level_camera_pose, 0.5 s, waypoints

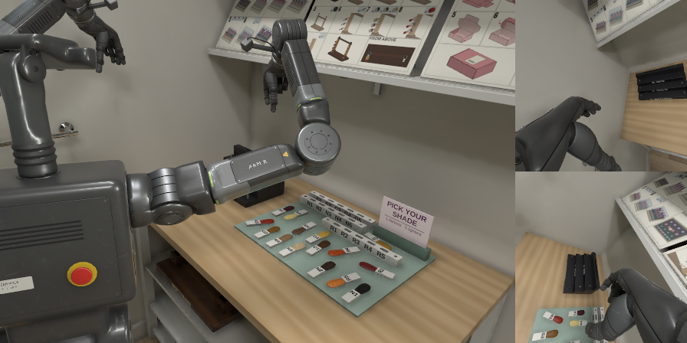R 43 233 1047, -1 100 2, -17 -2 98, 43, tips 15 6 124, 16 85 125, 6 44 74, -10 40 66, -21 39 60. L -421 141 1093, 1 100 8, -20 8 -98, 96, tips 15 12 123, 21 -106 124, 4 -106 125, -13 -107 122, -28 -104 102. Base. Camera 650, 1 39 92, 100 -3 0
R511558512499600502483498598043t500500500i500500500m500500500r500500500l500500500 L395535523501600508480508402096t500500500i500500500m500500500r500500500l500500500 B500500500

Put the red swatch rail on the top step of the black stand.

R516564509500600503494497600021t500515499i500484499 L394535523502600508480508402096
